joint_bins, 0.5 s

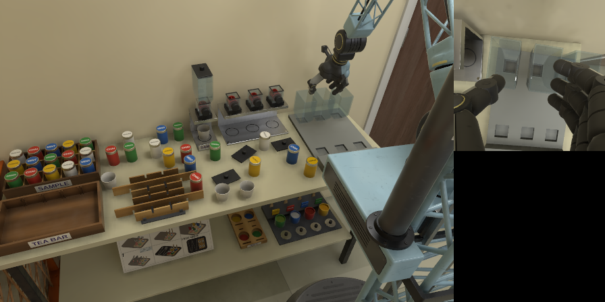R joints 6 40 3 115 -4 1 81, 763 -42 199, 41 0 -91, 13 -99 6, 69, tips 0 -49 176, 30 43 178, 0 43 178, -30 43 178. Torso joints 608. Base. Camera -402 600 962, 73 -15 -66, -19 -98 1

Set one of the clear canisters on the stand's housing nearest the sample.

155 140 144 90 120 193 126 99 128 131 127 128 126 127 128 125 127 128 125 127 128 128 128 128
